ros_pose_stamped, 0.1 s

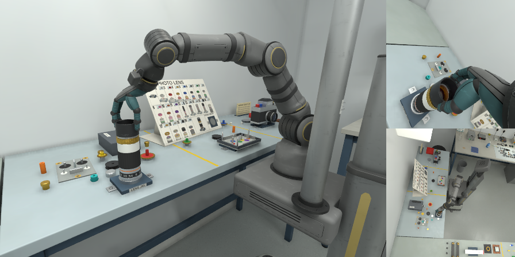R 293 499 172, 0 1 -100, 94 33 0, 51, tips 10 9 105, 21 73 105, 5 72 105. Base. Camera -222 712 314, 73 -63 -27, -65 -76 2
pose: {position: {x: 0.2934, y: 0.4986, z: 0.1718}, orientation: {x: -0.577, y: -0.817, z: -0.004, w: 0.004}}
gripper: {position: 0.0509}
thumb: {thumb_x: 0.0099, thumb_y: 0.0092, thumb_z: 0.1045}
index: {index_x: 0.0207, index_y: 0.0728, index_z: 0.1055}
middle: {middle_x: 0.0048, middle_y: 0.0724, middle_z: 0.1052}
base: {forward: 0.0000, left: 0.0000, turn_left: 0.000}

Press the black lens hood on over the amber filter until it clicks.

pose: {position: {x: 0.2930, y: 0.4976, z: 0.1701}, orientation: {x: -0.577, y: -0.817, z: -0.004, w: 0.004}}
gripper: {position: 0.0363}
thumb: {thumb_x: 0.0168, thumb_y: 0.0542, thumb_z: 0.0875}
index: {index_x: 0.0177, index_y: 0.0471, index_z: 0.1014}
middle: {middle_x: 0.0041, middle_y: 0.0473, middle_z: 0.0981}
base: {forward: 0.0000, left: -0.0001, turn_left: 0.000}
